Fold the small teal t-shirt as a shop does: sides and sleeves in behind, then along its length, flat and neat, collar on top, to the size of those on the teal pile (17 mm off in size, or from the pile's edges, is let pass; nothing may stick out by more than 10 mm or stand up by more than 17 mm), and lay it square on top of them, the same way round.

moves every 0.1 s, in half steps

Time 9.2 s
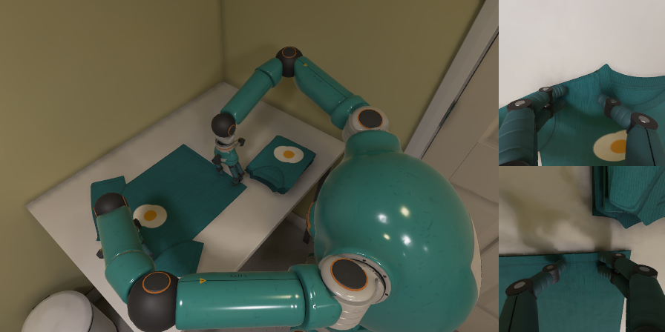C549 R483712425500600500577500436045t500469645i512531646m488531646e533632477 L422714353500600500423501564044t500531645i512470646m488469646e464635295

R498504502t500511498i500490499m500491499 Lt500486497i500511498m500512498
Rt500509498i500491499m500491499 Lt500492498m500508499
Rt500505499 Lt500497500i500504500
Rt500501500i500497500m500496500 Lt500502501i500500501m500500501
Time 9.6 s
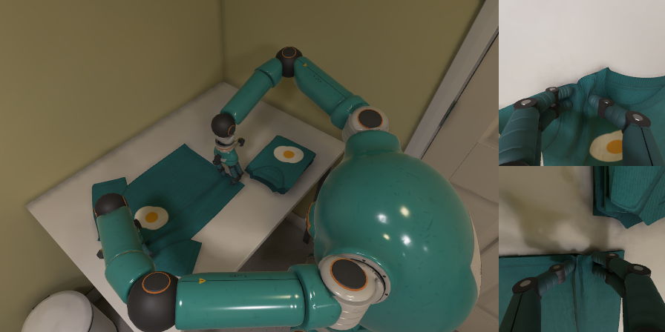C549 R483712426500600500577500436024t500481643i512521645m488522645e533632477 L422714353500600500423501564022t500519643i512480645m488479644e464635295

Rt500499502i500499501 Lt500506503i500496502m500496502
Rt500498502i500500501m500500501 Lt500509503i500494502m500494502
Lt500509502i500493502m500494502
Lt500508501i500494501m500494501
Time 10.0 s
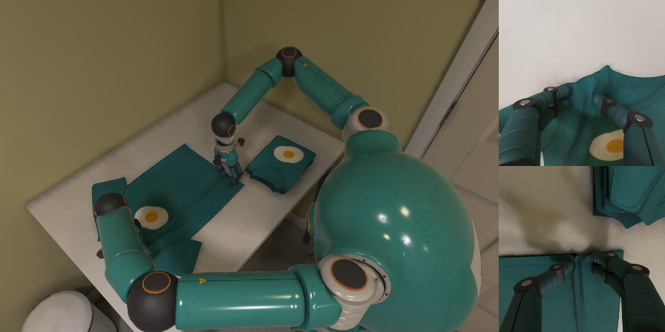C549 R483712426500600500577500436025t500479644i512521645m488521646e533632477 L422714353500600500423500564032t500525645i512476646m488476646e464635295

Lt500506501i500495501m500494501
Rt500498501 Lt500505501i500495501
Ri500501501 Lt500502501i500498501m500498501
Rm500501501 Lt500495499i500504499m500503500
Rt500497501i500503501m500503501 Lt500489497i500508498m500508498
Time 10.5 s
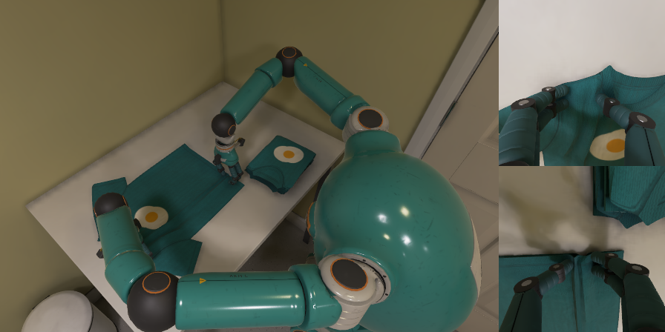C549 R483712426500600500577500436026t500478645i512521646m488521646e533632477 L422713353500600500423500564039t500529646i512473647m488473646e464634295

Rt500496501i500504501 Lt500485496i500512497m500511498
Rt500495501m500504501 Lt500489497
Rt500495500i500504501m500504501 Lt500496499i500505499
Ri500505501m500504501 Lt500500501i500502501m500502500
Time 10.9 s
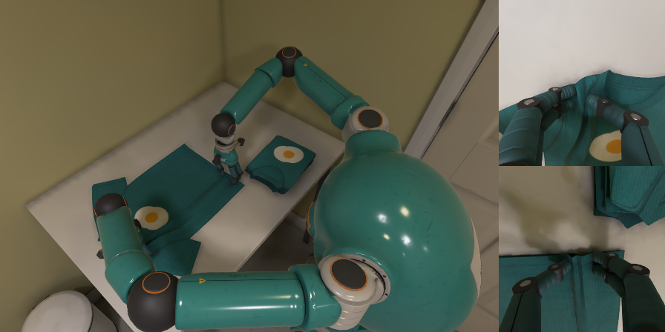C549 R482712426500600500577500436030t500475646i512522646m488523646e533632477 L422714353500600500423501564015t500516642i512484644m488483645e464635295

Rm500504501 Lt500502502i500499501m500500501
Rt500499500i500502501m500502501 Lt500503502i500499501m500499501
Rt500505499i500498500m500498500 Lt500503501i500497501m500498501
Rt500509498i500494499m500494499 Lt500505501i500495501m500496501
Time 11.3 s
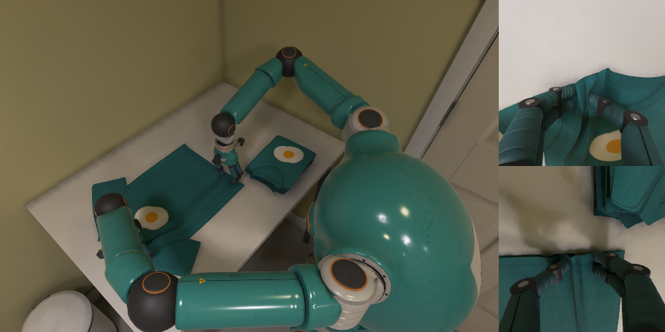C549 R482712426500600500577500436031t500475645i512523646m488522646e533632477 L422714353500600500423501564018t500518644i512483645m488483645e464635295

Rt500513497i500491498m500491498 Lt500506502i500494502m500494502
Lt500506502i500494502
Rt500504499i500495499m500495499 Lt500505501i500495501m500494501
Ri500499500m500499500 Lt500503501i500497501m500497501
Rt500498501i500501501m500501501 L500504498
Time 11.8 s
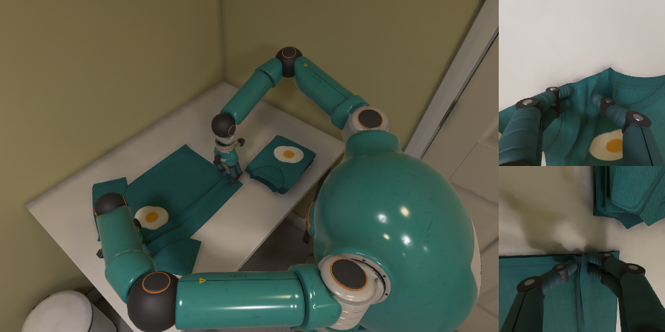C549 R483712426500600500577500436014t500485643i512515644m488515645e533632477 L422714353500600500423500564028t500523645i512478646m488479646e464634295

Rt500495502i500504502m500504502 Lt500498500i500501500m500501500
Rt500493503i500505502m500505502 Lt500494499i500504499m500504499
Rt500496502i500503502m500503502 L500504498500500500500t500491497i500507498m500507498
Ri500503502m500503502 Lt500486495i500511497m500510497
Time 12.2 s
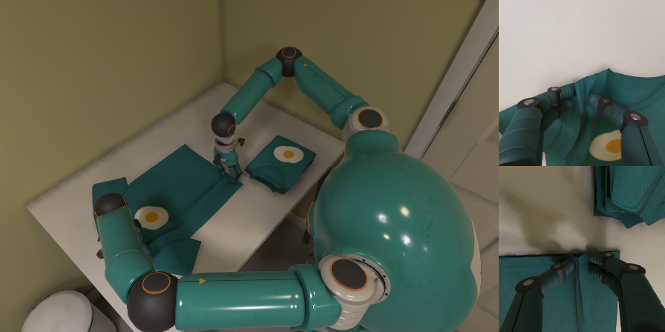C549 R482712426500600500577500436020t500480645i512517646m488517646e533632477 L422714353500600500423500564017t500517644i512483645m488483645e464634295

Rt500499501i500503502 Lm500509498
Rm500504501 Lt500495499m500505499
Ri500504501m500504501 Lt500500501i500502500m500501500
Lt500503502i500499501m500499501
Ri500505501m500504501 Lt500504503i500498502m500498502
Lm500498502
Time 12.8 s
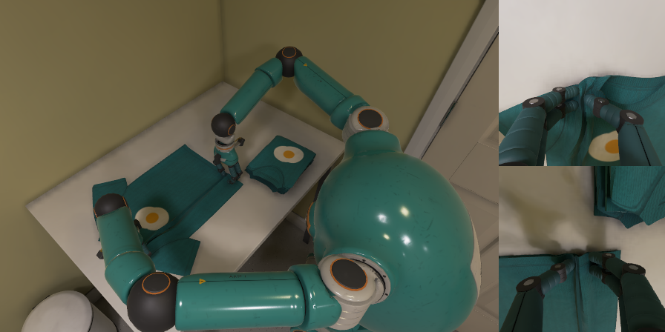C549 R482712426500600500577500436021t500480645i512518646m488518646e533632477 L422714353500600500423500564008t500512643i512488645m488488645e464635294

Rm500504501
Lt500501501m500500501
hold
Rt500501500i500500501m500500501 Lm500499501
Rt500504499i500498500m500498500 Lt500502501i500499501
Rt500510497i500494498m500493498 Lt500503501i500497501m500497501
Rt500513495i500491497m500490497 Lt500504501i500496501m500496501
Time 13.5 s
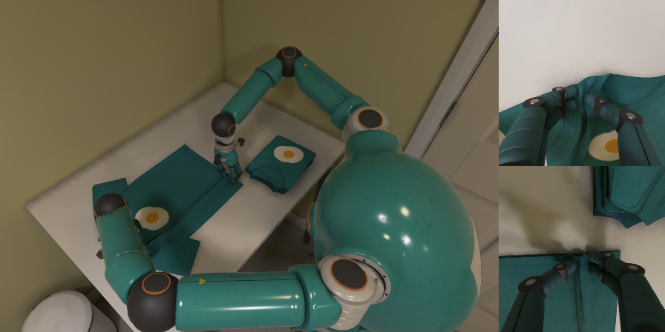C549 R483712426500600500577500436013t500486644i512516645m488516646e533632477 L422714353500600500423500564010t500514645i512487646m488487646e464634294

Rt500510496m500492497 Lt500504501
Rt500504499i500496499m500496499 Lt500504501m500495501
Ri500498500m500498500 Lt500502501m500498501
Rt500502500i500497500m500497500 Lt500497500i500502500m500502500
Lt500493498i500505499m500505499
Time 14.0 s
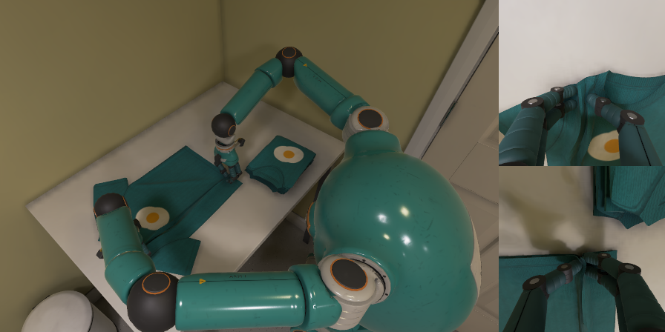C549 R483712426500600500577500436002t500491642i512511644m488510645e533632477 L422714353500600500423500564013t500515645i512485646m488486646e464634294

Rt500502500i500498500m500498500 Lt500490496i500508497m500507497
Rt500503499i500497499m500497499 Lt500490496i500509497m500508497
Rt500510496i500491497m500491497 Lt500486493i500512495m500512495
Rt500518491i500485494m500485494 Lt500482491i500514494m500515494
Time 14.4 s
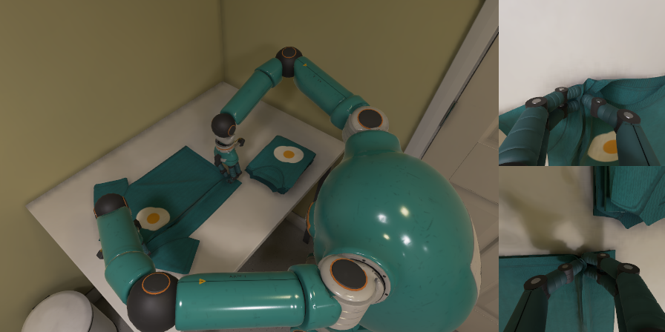C549 R482712426500600500577500436000t500493642i512509644m488509645e533632477 L422714353500600500423500564000t500508642i512492644m488491644e464635294

Rt500518491i500485494m500485494 Li500514494m500515494
Ri500486494m500485493 Lt500483491
Rt500517490i500486494 Lt500482490i500514494m500515493
R500502500
hold
Rm500484493 Li500514493
Ri500486494
R500494500 L498494500502500502500
R500484500502500502500 L498484500
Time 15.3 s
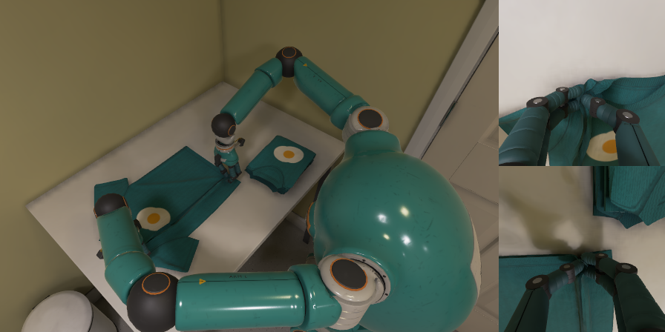C549 R482712426500600500577500436000t500494642i512507644m488508645e533632477 L422713353500600500423500564000t500507643i512493644m488492645e464634294

R500476500502500504500 L500476500502500504500e504480492
R502472500502500504500t500518490i500486493 L502472500502500504500m500516493e504478490
R502468500504500504500 L500468498504500504500e508480486
R500468500504500504500 L500468498504500504500
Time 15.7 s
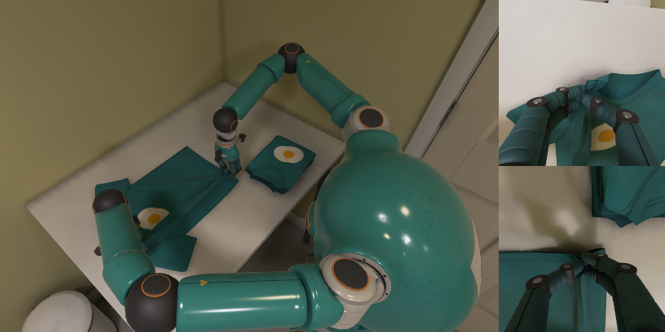C549 R483707426498600502577503436000t500494642i512507644m488508645e535629477 L422708353497600502423497564000t500507643i512493644m488492645e465630292

R500468500504500504500 L500468498504500504500
R500468500504500504500 L500466500504500504500
R502474500502500504500 L500474500
R502480502502500502500 L500478500502500502500
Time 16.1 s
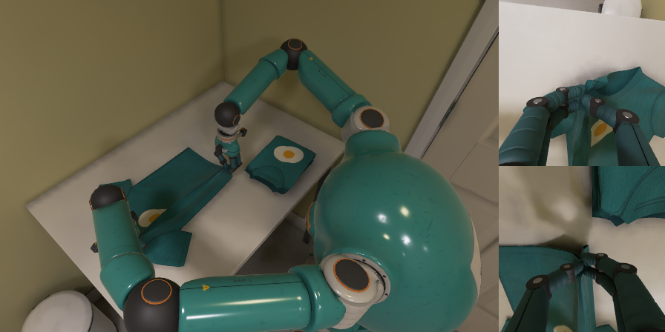C549 R483700426494600505577507436000t500494643i512507644m488508645e536626478 L422701353494600505423492563000t500507643i512493644m488493645e466627289

R500488502
L500496498
hold
L500500500
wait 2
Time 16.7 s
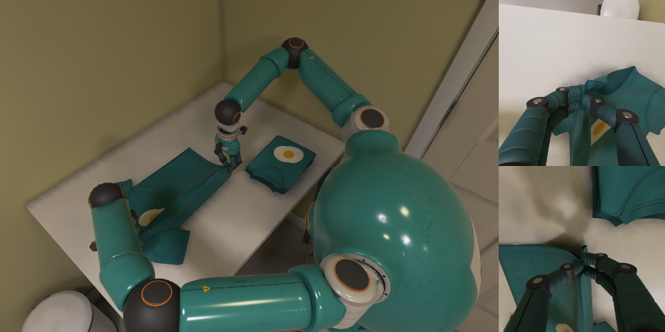C549 R483698426494600505577508436000t500494643i512507644m488508645e536625477 L422699353494600506423492563000t500507643i512493644m488493645e466626288

hold
R500490500502500502500 L500490500502500502500
R500478500504500504500 L500478500502500504500
R502470498504500506500 L500472498504500506500
R502470498504500506500 L502470498504500506500
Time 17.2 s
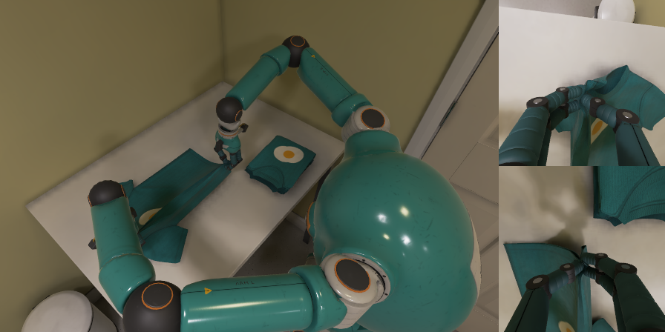C549 R483694426491599508577512437000t500494643i512507644m488508645e537623477 L422695353491599507423488563000t500507643i512493644m488493645e467625286

R500466500504500506500e506480496 L502466498504500506500
R500464500504500504500e506478496 L502464500504500506500
R502462500504500506500e508478496 L502460498504500506500
R502460500506500506500e510476498 L502458498506500506500
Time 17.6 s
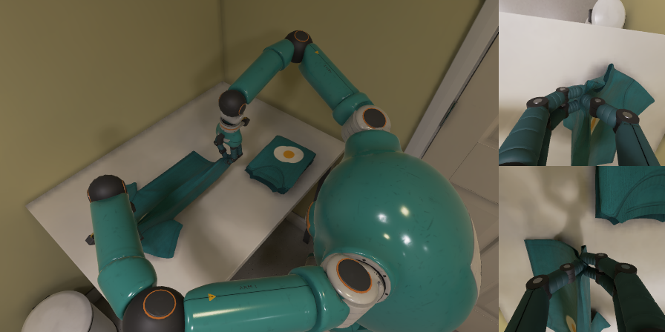C549 R483686426487599511576517437000t500494643i512507644m488508645e539618477 L422687353486598511424483563000t500507643i512493644m488493645e469621283

R504456500506500506500 L502458498506500506500i500514494
R502454498506500508500 L500454496506500506500
R502456498506500508500 L502454496506500508500t500482490
R502452498506500508500 L504452496506500508500
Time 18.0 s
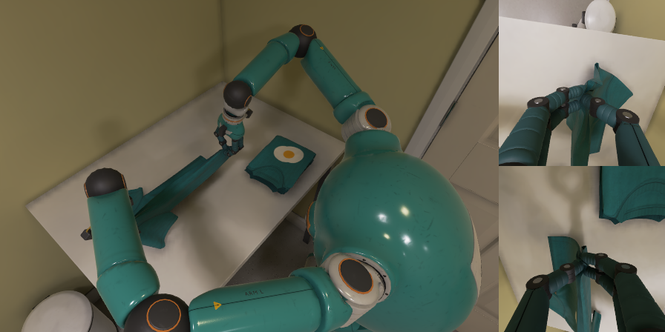C549 R483677426482597515575523438000t500494643i512507644m488508645e541614476 L422679352482597515425477562000t500507643i512493644m488493645e472617279

R504450498508500508500 L504452498506500508500i500514493
R504450498508500508500 L502452498506500508500
R502450498506500508500 L502450496506500508500t500481490
R504450498506500506500e510472490 L504448496506500508500
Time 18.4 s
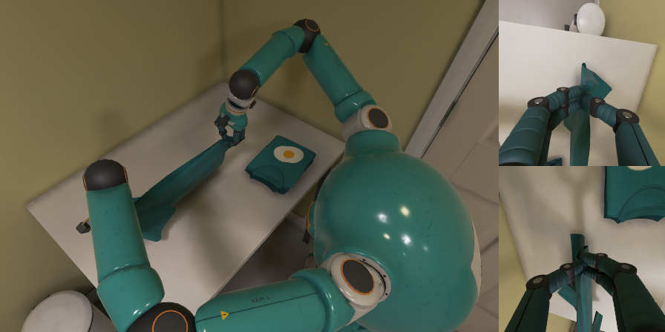C549 R484665425475595520573532440000t500494643i512507644m488508645e542609475 L422666352476595520427468560000t500507643i512493644m488493645e474614275

R504450498506500506500 L504448498506500506500
R504450498506500506500 L504450496506500506500e514480490
R504450498504500506500 L504452494504500506500t500481489i500515493m500516492
R504450496504500506500 L504450496504500506500
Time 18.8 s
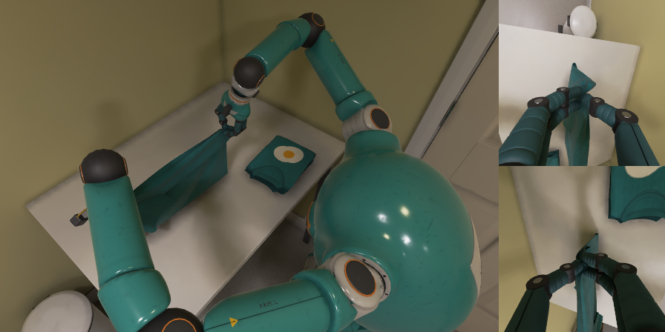C549 R485654425471593524572537441000t500494643i512507644m488508645e545604473 L423655351471593524428462559000t500507643i512493645m488493645e477611272

R504452496504502504500 L504450496504500504500
R504452496506500504500 L504452494504500504500
R506454496506500506500 L506454494504500506500
R506456496504500506500 L506454496504500506500
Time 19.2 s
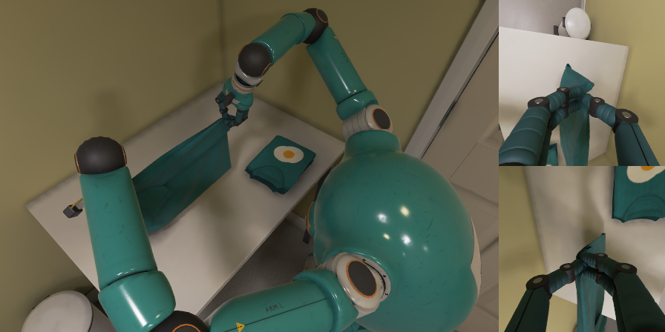C549 R485644424468591527570542442000t500494643i512507644m488508645e545600471 L424646350468591526430459558000t500507643i512493645m488493645e479608271

R506456496504500504500e510478490 L506456496504500504500
R504458496504500504500 L506460496504500504500
R504462496504500504500 L506462496504500504500
R506464496504500504500 L504464494502500504500
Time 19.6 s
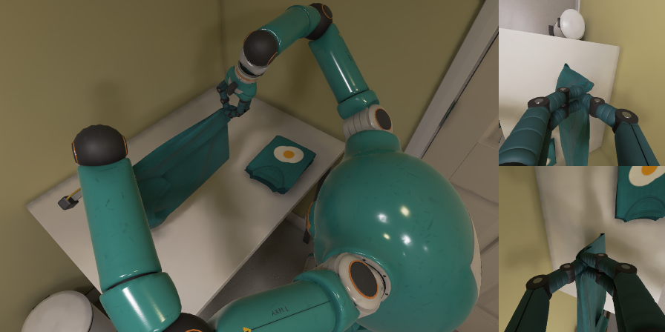C549 R487634423465589529569546444000t500494643i512507644m488508645e547596468 L425635350465589530432454556000t500507643i512494645m488493645e481606270

R506466496502500504500 L504466494502500504500
R504468496502500504500 L504468496504500504500
R504472496 L504472496
R504476496502500502500 L504478496502500502500
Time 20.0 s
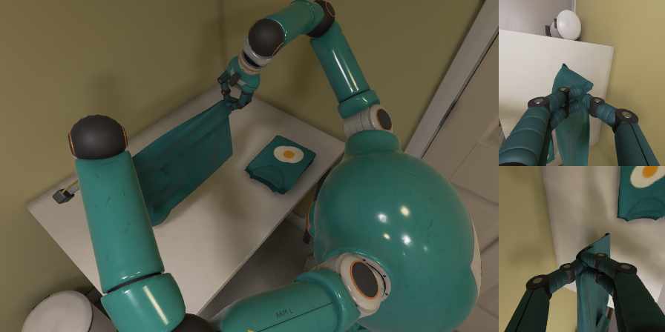C549 R488627422462587531567549445000t500494643i512507644m488508645e548594467 L426628349462587531433451555000t500507643i512494645m488493645e482605269

R502488498502500502500 L502488498e508490498
R500496500 L500496500500500502500e506492498
hold
L500500500
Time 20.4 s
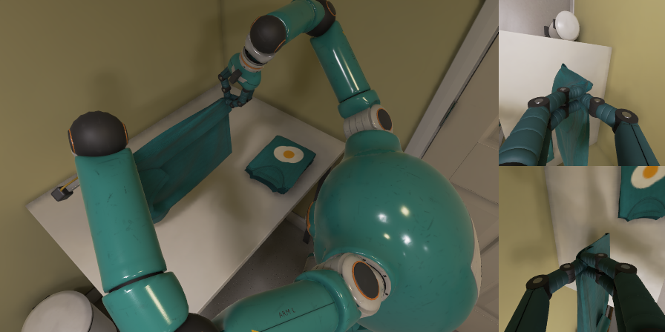C549 R488625422462587532567550445000t500494643i512507644m488508645e548593466 L426626348461587532433450555000t500507643i512494645m488493645e483603269

hold
hold
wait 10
R496506506 L494508504
R490514510 L490514510
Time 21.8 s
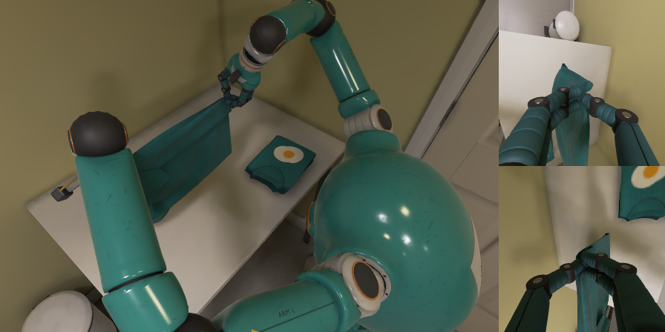C549 R488625422461587532567550445000t500494643i512507644m488508645e548593466 L426627349461587532433450555000t500507643i512494645m488493645e483604269

R486520512 L486518512
R484522512 L482520512
R482522514 L482524514
R482524516e500508506 L480524516
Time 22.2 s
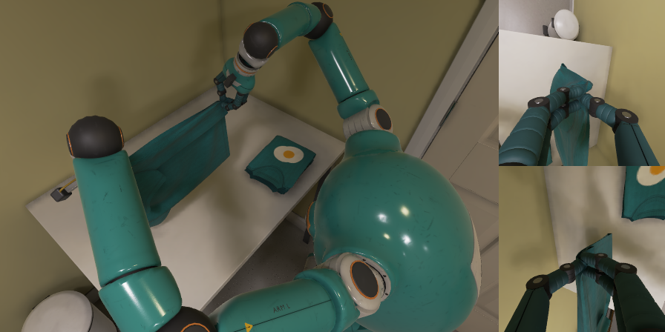C549 R484630425462587532567550445000t500494643i512507644m488508645e547596468 L423631352462587532433450555000t500507643i512494645m488493645e481605271

R480526516 L478526516
R480528518 L478528516
R478530518 L478528518
R478530520 L476528520
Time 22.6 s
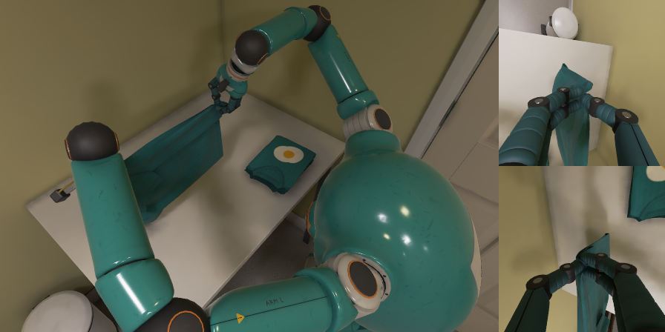C549 R479636429462587532567550445000t500494643i512507644m488508645e546599470 L418638355462587532433450555000t500507643i512494645m488493645e478607275

R476530520 L476530520
R476532520 L476534520
R476532520 L474532520
R474534522 L474532520
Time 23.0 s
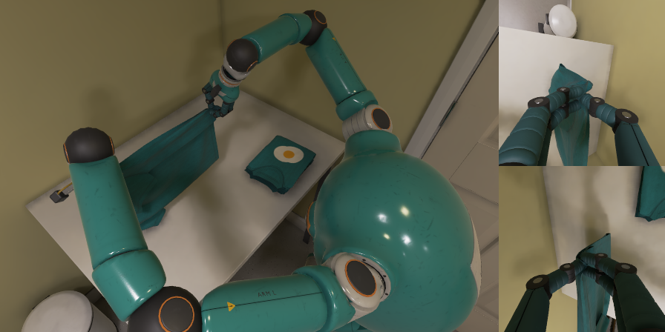C549 R474643433462587532567550445000t500494643i512507644m488508645e545603472 L413645360462587532433450555000t500507643i512494645m488493645e475609280

R474536522 L474534522
R474534522 L474536522
R474534522e496512504 L472534522
R474534522 L472534520e488512526
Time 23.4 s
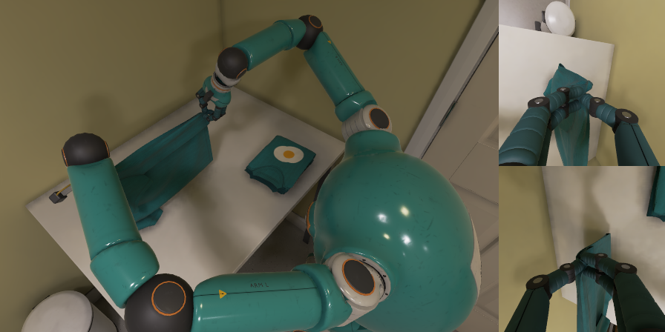C549 R468651438462587532567550445000t500494643i512507644m488508645e543607474 L407652365462587532433450555000t500507643i512494645m488493645e472613285

R474532520 L474534520e488510528
R474534520 L474532522e488514528
R476534520 L474534522e490516526
R476532520 L474532520
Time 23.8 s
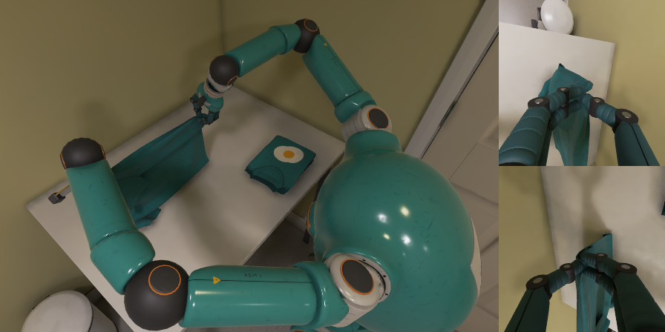C549 R462659443462587532567550445000t500494643i512507644m488508645e541610474 L401660370461587532433450555000t500507643i512494645m488493645e469616292

R476532520 L476530518
R476532520 L476530520
R478528520 L478528520
R480526518 L478528518
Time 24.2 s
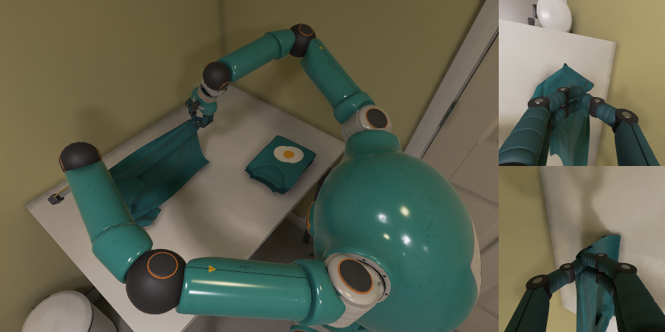C549 R457665447462587532567550445000t500494643i512507644m488508645e539614475 L396667374461587532433450555000t500507643i512494645m488493645e467620298

R482526516 L478526516
R480526516 L480526514
R482524516 L482522514
R484522514 L484522514
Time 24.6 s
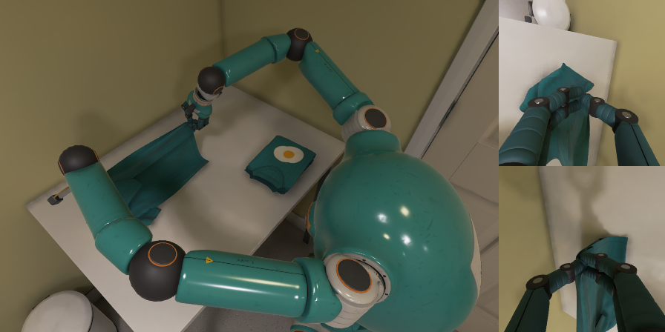C549 R453670450462587532567550445000t500494643i512507644m488508645e537617475 L392672377461587532433450555000t500507643i512494645m488493645e465624304

R486518512 L486518512
R488516510 L488516508
R494508506 L492510506
hold
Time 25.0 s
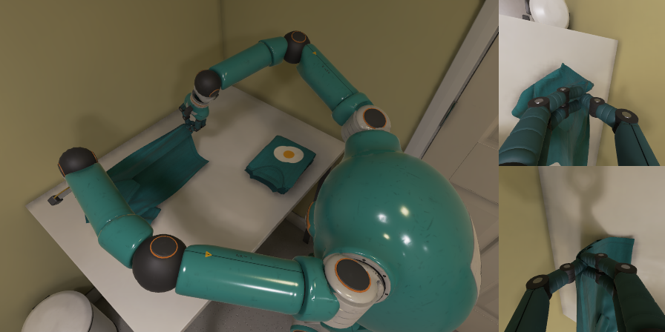C549 R450674453462587532567550445000t500494643i512507644m488508645e536619475 L389676380461587532433450555000t500507643i512494645m488493645e465627308

hold
hold
R500500500
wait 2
R502502498 L502504498
R506506496 L502510498
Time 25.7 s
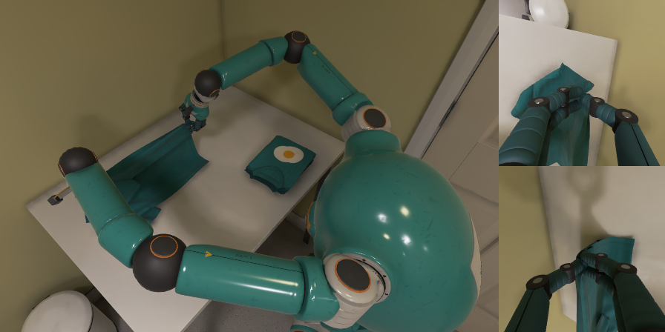C549 R450674453461587532567550445000t500494643i512507644m488508645e536619475 L389676380461586532434450555000t500507643i512494645m488493645e465627308

R508510494 L502514496
R510512492 L504516496
R512512492 L506518496
R512514492 L506520494
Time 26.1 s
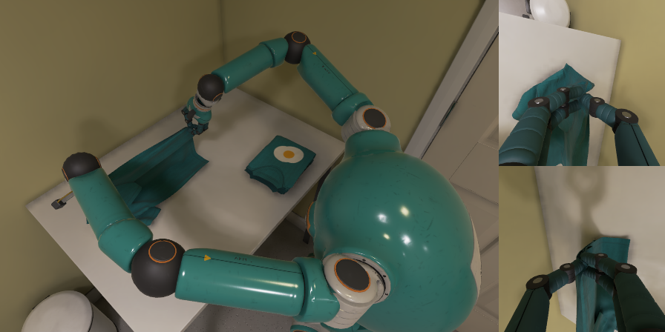C549 R453677451461587532567550445000t500494643i512507644m488508645e537619476 L390679379461586532434450555000t500507643i512494645m488493645e465628306

R512516490 L506520492
R514516488 L508522492
R516518486 L510522490
R518520486e502496500 L512522490
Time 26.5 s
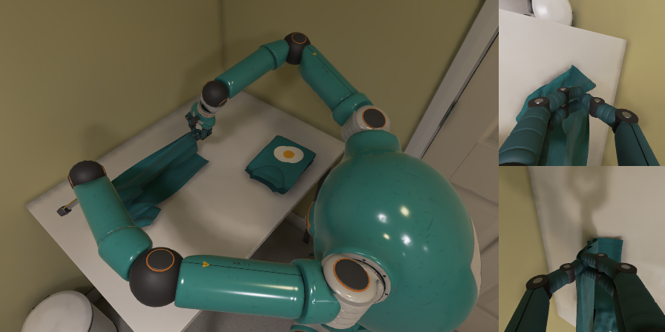C549 R455680449461587532567550445000t500494643i512507644m488508645e537621476 L392684377461587532433450555000t500507643i512494645m488493645e464629302

R518520486e502496500 L514524490
R518520486 L514526488
R518522486 L516526486
R518522486 L518522486
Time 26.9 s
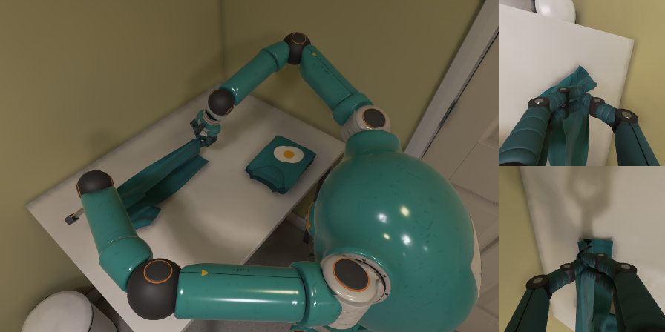C549 R459685445461587532567550445000t500494643i512507644m488508645e537621477 L395690375461586532434450555000t500507643i512494645m488493645e464630297

R518524484 L518522484
R520524484 L518522484
R520524486 L518522484
R520522486 L520522484
